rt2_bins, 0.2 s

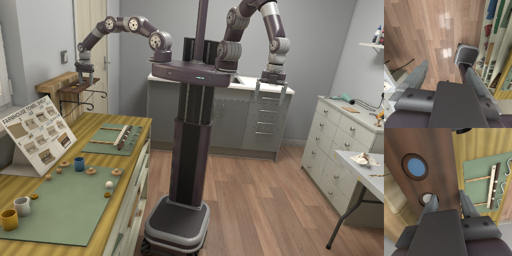R -15 -712 289, 0 0 -100, -25 97 0, 54. L 337 414 455, 0 0 -100, 0 -100 0, 94. Base. Camera 1524 352 739, -91 -20 -37, -25 96 10

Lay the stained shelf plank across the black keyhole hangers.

0 128 127 125 127 126 128 134 128 128 128 128 128 128 0 128 128 128
